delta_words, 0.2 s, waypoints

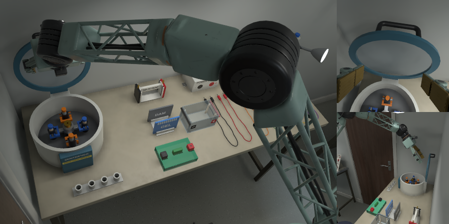R -267 774 742, -24 80 55, 92 0 40, 133. Base. Camera 1997, 13 79 60, 99 -16 0

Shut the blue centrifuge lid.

R left 11 up 51 away 23 tipaway 5 cw 1 tipleft 2 B500500500
